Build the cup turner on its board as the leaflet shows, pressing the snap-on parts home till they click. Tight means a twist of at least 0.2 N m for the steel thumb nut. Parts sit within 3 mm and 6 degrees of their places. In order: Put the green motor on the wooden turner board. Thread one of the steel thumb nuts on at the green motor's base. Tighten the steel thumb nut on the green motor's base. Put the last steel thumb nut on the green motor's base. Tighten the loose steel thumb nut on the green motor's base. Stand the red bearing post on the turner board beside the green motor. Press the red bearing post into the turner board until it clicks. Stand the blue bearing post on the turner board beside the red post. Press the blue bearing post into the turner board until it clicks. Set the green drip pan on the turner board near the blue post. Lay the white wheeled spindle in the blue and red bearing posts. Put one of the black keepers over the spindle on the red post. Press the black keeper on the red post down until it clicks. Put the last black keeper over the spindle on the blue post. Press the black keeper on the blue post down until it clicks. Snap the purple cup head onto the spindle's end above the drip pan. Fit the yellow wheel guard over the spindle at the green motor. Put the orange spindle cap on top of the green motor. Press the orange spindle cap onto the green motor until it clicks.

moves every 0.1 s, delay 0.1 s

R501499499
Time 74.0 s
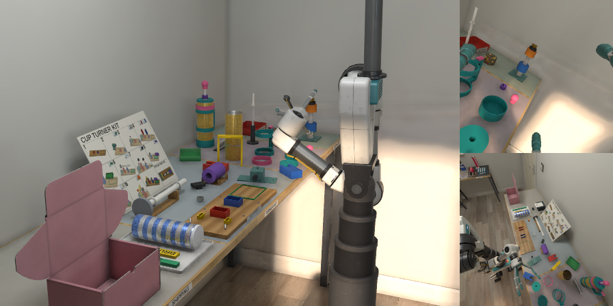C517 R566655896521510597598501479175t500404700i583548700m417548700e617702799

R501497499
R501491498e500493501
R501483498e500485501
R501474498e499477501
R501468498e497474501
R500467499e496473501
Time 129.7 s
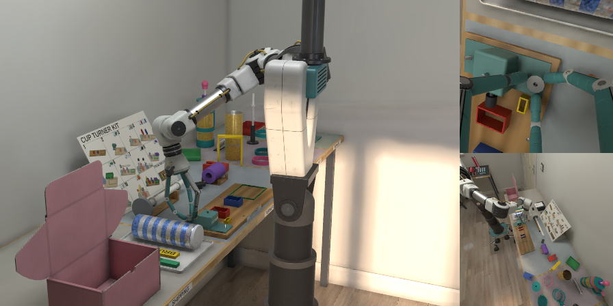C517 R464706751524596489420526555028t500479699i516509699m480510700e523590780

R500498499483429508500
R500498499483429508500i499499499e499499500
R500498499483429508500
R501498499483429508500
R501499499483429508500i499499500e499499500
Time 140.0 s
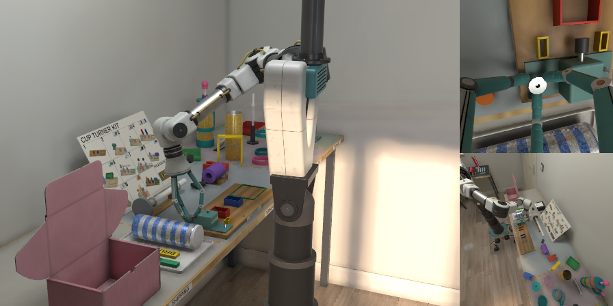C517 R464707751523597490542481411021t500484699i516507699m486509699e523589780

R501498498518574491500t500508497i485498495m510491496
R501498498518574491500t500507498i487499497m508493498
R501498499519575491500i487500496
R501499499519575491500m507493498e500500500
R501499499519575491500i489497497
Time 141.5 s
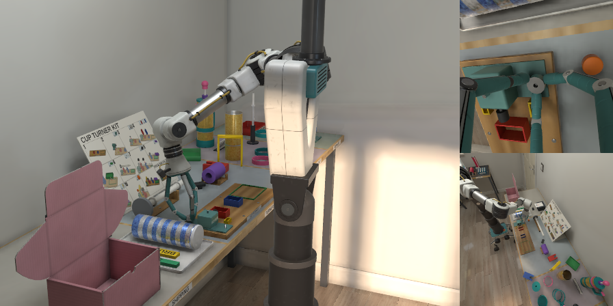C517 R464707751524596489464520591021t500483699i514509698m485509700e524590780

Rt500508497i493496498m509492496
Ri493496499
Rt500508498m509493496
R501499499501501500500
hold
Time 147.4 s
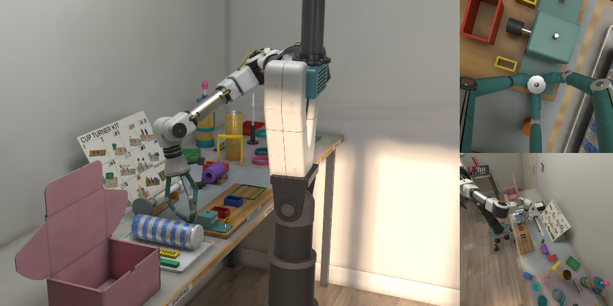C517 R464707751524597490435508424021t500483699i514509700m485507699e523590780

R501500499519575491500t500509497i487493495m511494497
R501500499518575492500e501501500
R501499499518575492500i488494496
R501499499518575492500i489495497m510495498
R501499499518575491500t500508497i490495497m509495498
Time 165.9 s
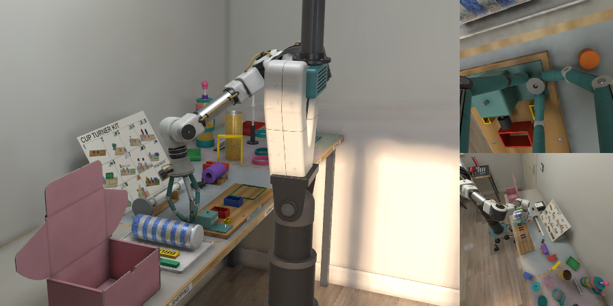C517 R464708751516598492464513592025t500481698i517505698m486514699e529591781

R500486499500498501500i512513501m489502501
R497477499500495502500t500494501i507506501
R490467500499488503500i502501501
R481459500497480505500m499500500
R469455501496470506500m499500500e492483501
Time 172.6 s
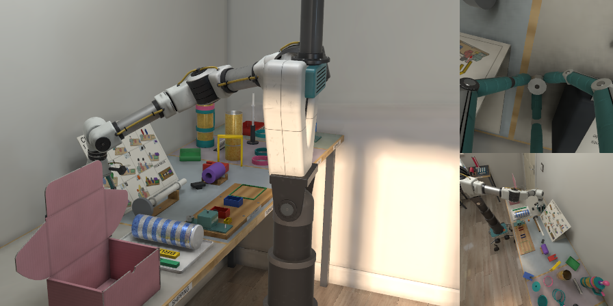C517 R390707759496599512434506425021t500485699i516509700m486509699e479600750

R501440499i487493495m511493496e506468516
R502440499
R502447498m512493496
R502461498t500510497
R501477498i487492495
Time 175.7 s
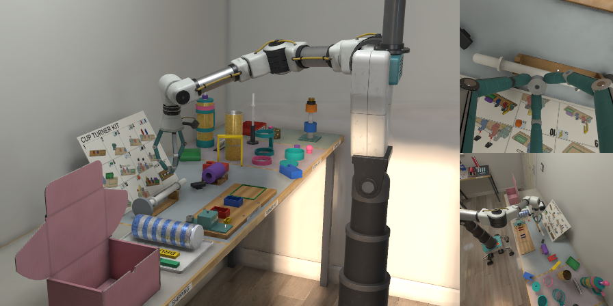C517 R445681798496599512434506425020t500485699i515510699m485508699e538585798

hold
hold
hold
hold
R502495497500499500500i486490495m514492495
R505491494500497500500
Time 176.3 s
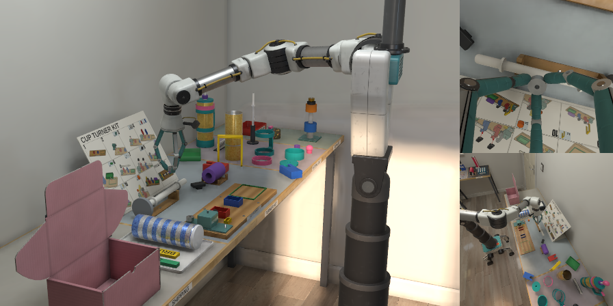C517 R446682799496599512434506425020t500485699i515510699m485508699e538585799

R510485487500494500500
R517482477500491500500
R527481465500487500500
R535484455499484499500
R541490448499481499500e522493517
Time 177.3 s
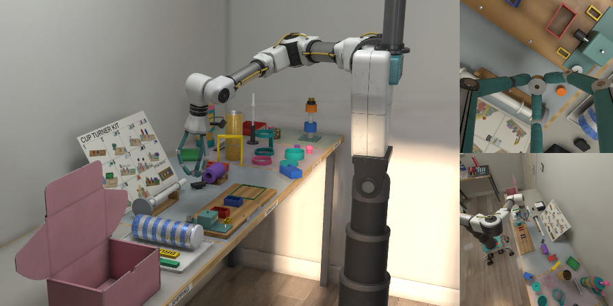C517 R469677769491599509468506406020t500485699i515509699m486509699e550581809

R543521444500480499500
R542525445499480500500e502516499
R540530449499481500500e498517496
R536535454500482500500
R529538462500484500500
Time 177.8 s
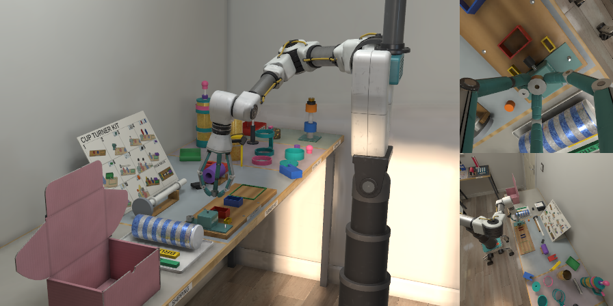C517 R486687748490599507495506400020t500485699i515509699m486509699e551587808

R522538471500486500500
R514533482
R508526489499494500500m513491495
R503515495
hold
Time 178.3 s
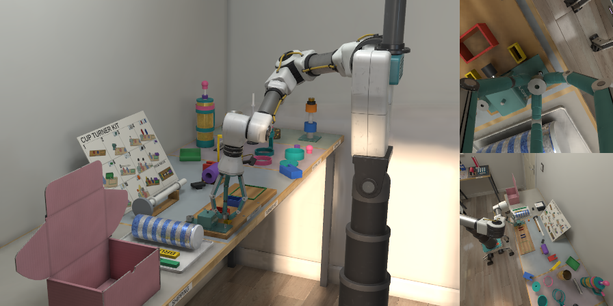C517 R493701738489599505510506401020t500485700i515509699m486508699e549595805

hold
hold
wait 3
R501499500501500501500
hold
hold
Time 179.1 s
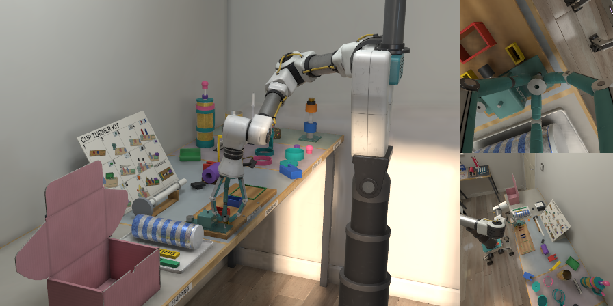C517 R493702738489599505511506401020t500485700i515509699m485508699e549597805

hold
hold
R500501499
R500502499
R500503499
R499503499
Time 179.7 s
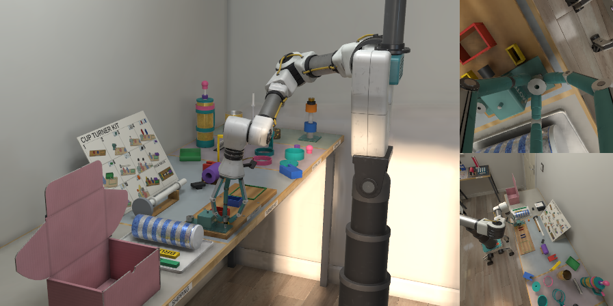C517 R493703738488599505511506401020t500485700i515509699m485508699e549597805

R500502498
R500501498
R501500498
R501500498
hold
R502500499
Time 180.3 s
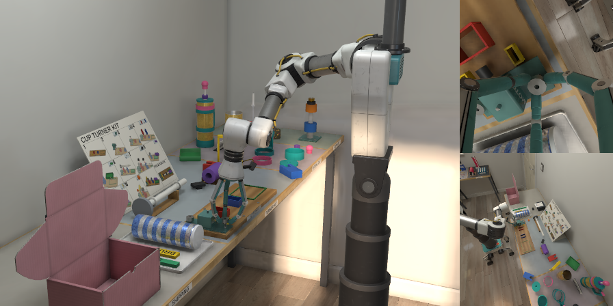C517 R493704738488599505511506401020t500485700i515509699m485508699e549598804

R501500500i486491495m514492494
R501500500
R500500500
hold
R500501499
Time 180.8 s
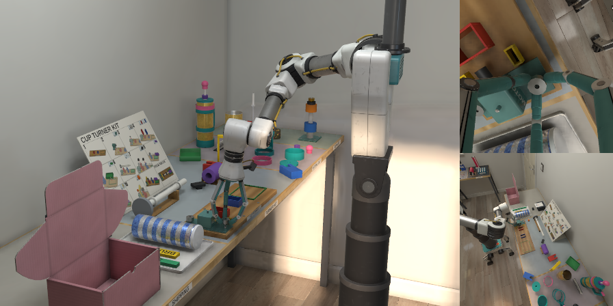C517 R493704738488599505511506401020t500485700i516509699m486509699e549598804

R500502498
hold
hold
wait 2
R501500499
R501501499
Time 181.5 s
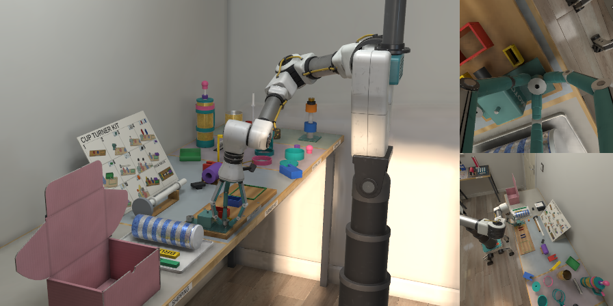C517 R492705738488599505511506401020t500485700i516509699m486509699e549599804

R501503499500501500500
R501504499500504500500
R502502498499517503500t500511496m512491495
R502500497497533507500
R503498497495549510500e518523503
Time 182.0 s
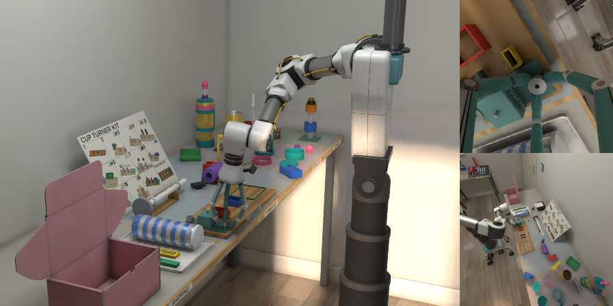C517 R493707738488599505505506400020t500485700i516509699m486509699e549600804

R504498497493560513500i485493495
R503498497491566513500e522529501
R503498497489569513500
R501497497487570511500
R501498498485570510500e521529496
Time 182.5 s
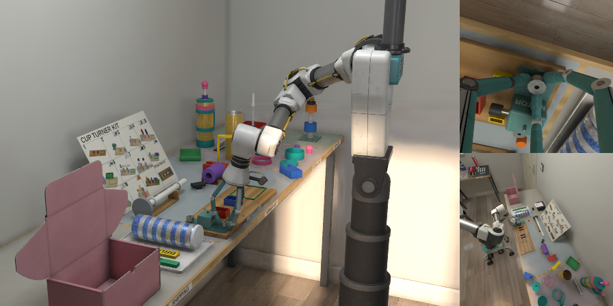C517 R493707738479597509433492427020t500485699i515508699m485509699e557611804

R500498498484570509500i485494495m514490494
R500497498484569509500
R499497498485563508500e519524495
R499498499487555507500
R499498499491537505500
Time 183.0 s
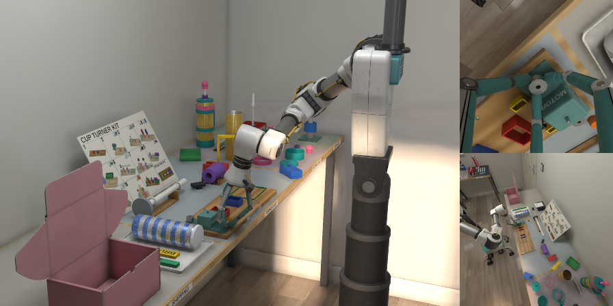C517 R493707738477597510404476516020t500485699i515509700m485509699e565623802

hold
hold
hold
R499498499500501501500
hold
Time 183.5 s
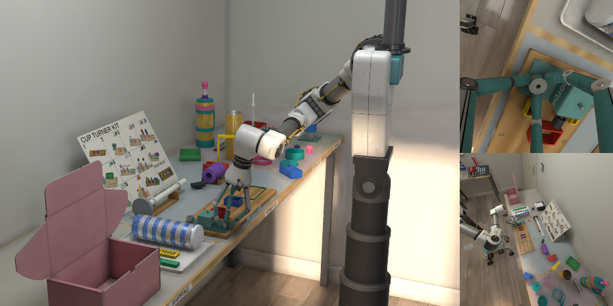C517 R493707738477597510416475548020t500485699i515509700m485509699e567627801

Rt500510497i484493494
hold
R499498499501499501500t500505499i492496497m507495497
R500497499501497500500t500501500i501500500m500501500
R500497499502491500500t500499500i501501500m499501500
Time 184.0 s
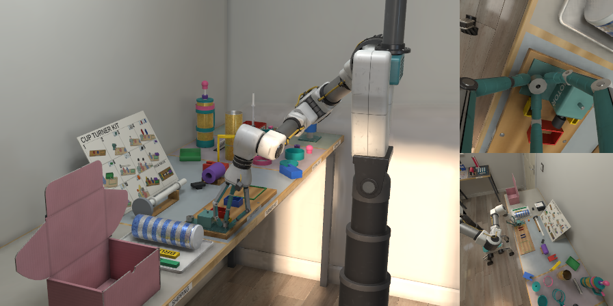C517 R493706738477597510416475548021t500484699i515509700m485509699e567627800

R500496499505481498500t500499500i502501500m499501500
R500497499509465497500t500499500i502501500m499501500e491482507
R500497499513449495500t500498500i503501500m498502500
R500498499516437493500t500499499i502501500
R501499499517430492500t500499499m499501500e483470509
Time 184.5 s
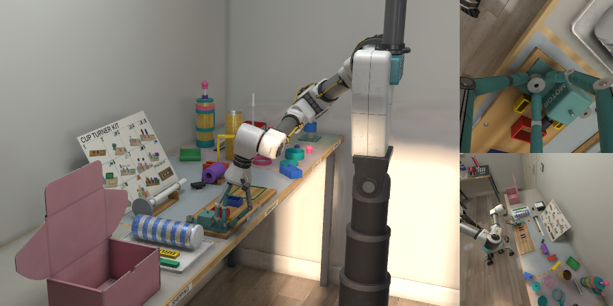C517 R493705738476597510405475516027t500481699i518511700m483510700e564623802

R501499499518427491500
R501499499518426491500
R501499499518426491500e482468505
R501499499518427492500t500499501
R501499499518427492500e480466502
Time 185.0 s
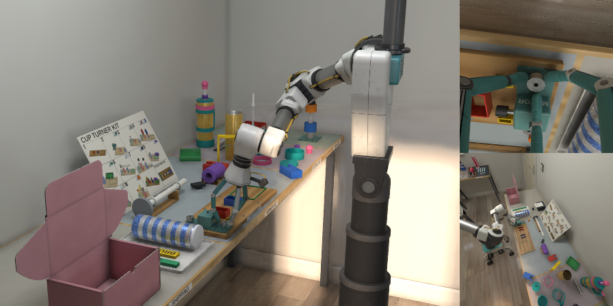C517 R493706738476597510436493424030t500480698i519511700m482511700e557611804

R501499499518426492500t500499501m499500500
R501499499518426491500
R501499499518426491500
R501498499518426492500e485473497
R501498500518426492500e493484499
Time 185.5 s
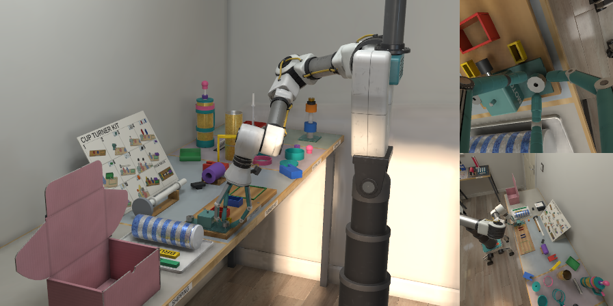C517 R493706738476597510533518407031t500478700i519511700m481511700e548598804

R501499500518427492500e499494501
R501499499518427492500e499496500
R500499499518426492500e500498500
R500499498518426492500e501499501
R501501499518429492500e503503502
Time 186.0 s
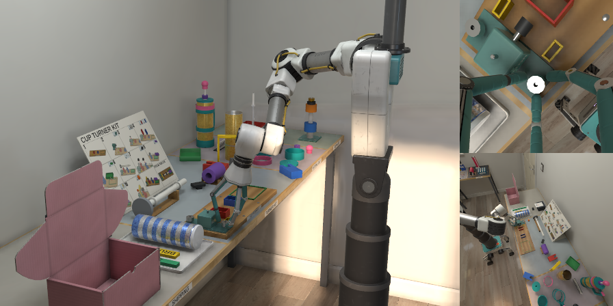C517 R493705738476597510596525487031t500478700i519511700m481511700e546594803

R501502499516435493500e501500501
R501502499512450495500
R500501499507469497500
hold
R500499499
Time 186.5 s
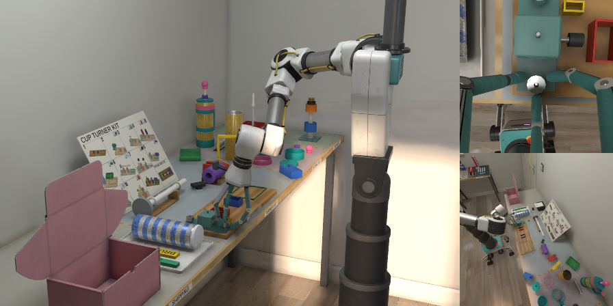C517 R493706738476597510575512565031t500478700i519511700m481511700e545593803

hold
hold
Rt500503500i497498500m503498500
Rt500505500i495497500m504497500
Rt500505500m504497500
Rt500505500i495497500m505497500
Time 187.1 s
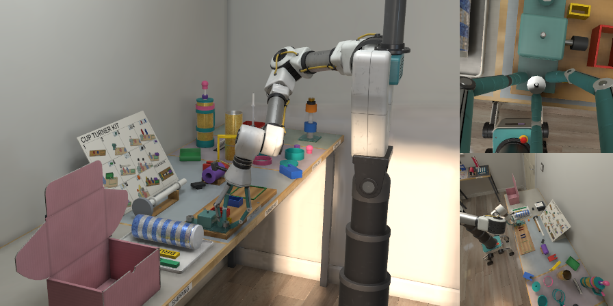C517 R493706738476597510572511569026t500481700i517510700m483510700e545593803

Rt500503499i496497498m504498499
Rt500507497i490494496m509495496
Rt500511496i485492494m514492494
Ri485492494m514491494
R501498499500502500500
R501498499498510501500
R501498499495522503500
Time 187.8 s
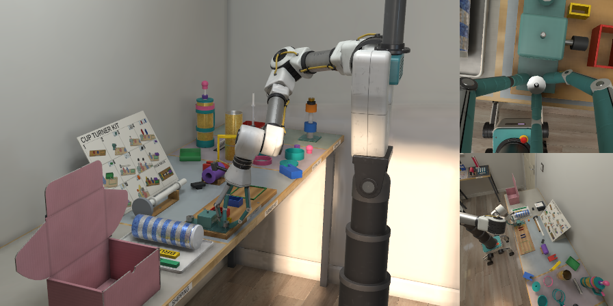C517 R493707738476597510572511568021t500483699i515508700m485509699e545593803

R501498499491540505500
R501498498487556506500
R500498498484566507500
R500498499483571508500t500510497i488494496m511493496
R501498499483573509500t500508497i490496497m508494497
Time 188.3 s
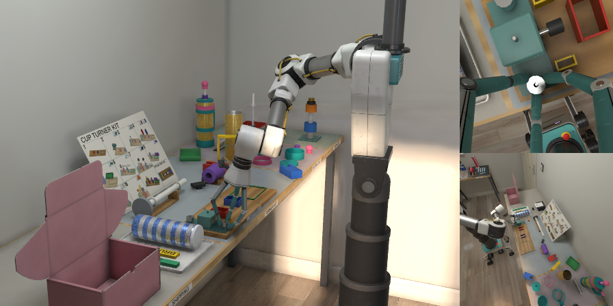C517 R493707738477597510596521518021t500483699i515508699m485509699e550601804

R501498499483574509500
R501499499482574509500m508493497
R500499499482574509500e522529498
R500499499482574509500
R500499499482574508500
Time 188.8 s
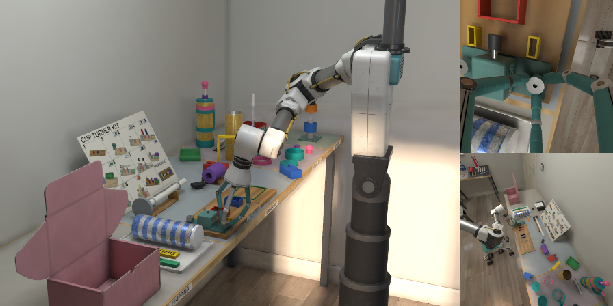C517 R493706738477597510560523423021t500483699i514508699m485508699e558614804

R500499499482574508500
R500499499483574508500
R500499499483574509500i492495498e520528491
R500500499483574509500
R500500499483574509500
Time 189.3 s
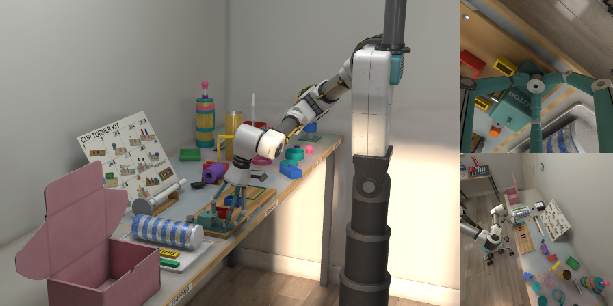C517 R493706738477597510461501408021t500483699i514509699m484508700e566626801

R500500499482574509500i490495497m510493496
R500500499482574509500t500509498i489494497m511492496
R500500499482574509500t500510498i487493496m513491495e522530481
R500500499483574508500t500510497m513490494
R500500499483574508500i486493495
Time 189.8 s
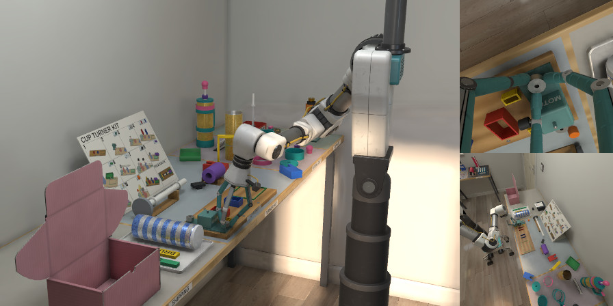C517 R493706738477597510403478489021t500484698i515508699m485509700e575639794

R500500499483574508500
R500500499483574509500e524532468
R500500499483574509500
R500500499483573509500
R500500499484568508500e521529459
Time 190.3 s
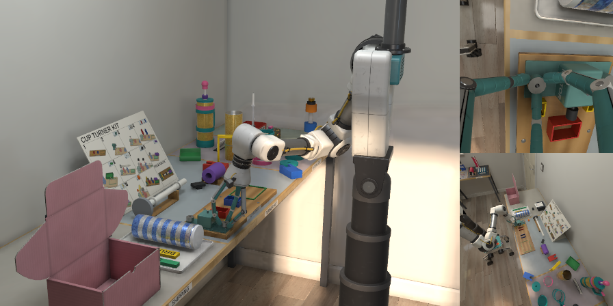C517 R493706738477597510446479581020t500484698i515508700m486509698e583652782

R501500499486559507500
R501500499491540505500t500510498i485493494m511491496
R501500499496522503500
hold
Rm509491497
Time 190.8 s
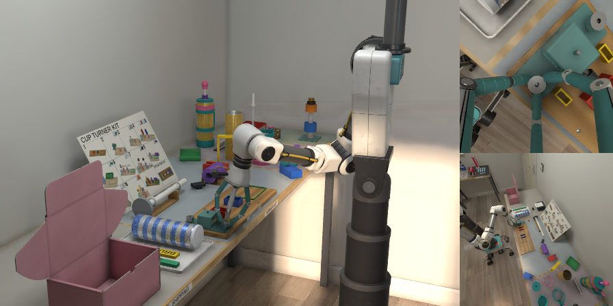C517 R493706738477597510516494599020t500483699i515508700m487508698e589661768

hold
hold
R500499499500499500500t500505499i492496497m505496499
R500498499501496500500t500501500i501500500m501500500
R500497499503488499500t500499500m499501500
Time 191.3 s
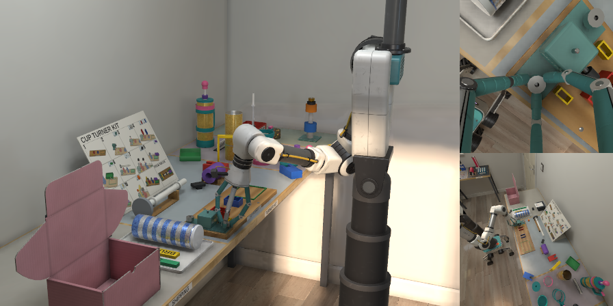C517 R493706738477597510518494598020t500483699i515508700m486508698e589661767

R500496499506477498500t500498500i501501500m499501500
R500496499510460496500t500498500i501501500m499501500e490481533
R500496499513445495500t500498500i502501500m499501500e486473542
R501497499515435493500e483468546
R501498499516431492500
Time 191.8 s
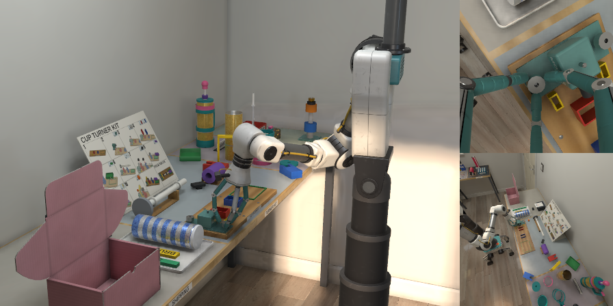C517 R493706738476597510480485597026t500480699i517510700m483510698e586656775

R501499499517430492500i502501500
R501500499517429492500e481465536
R501499499517429492500t500499500i501501499m499500501
R501499499517429492500i500500499
R501499499517429492500m498501501
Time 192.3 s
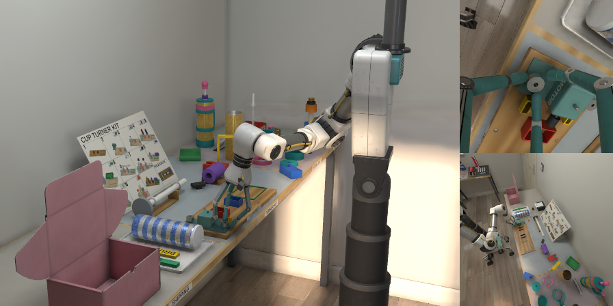C517 R493705738476597511409474531029t500479699i520511700m483510698e578643790

R501499499517429492500i499500500
R501499499517429492500e481467521
R501499499517428492500
R501499499518428492500
R501499500518429492500
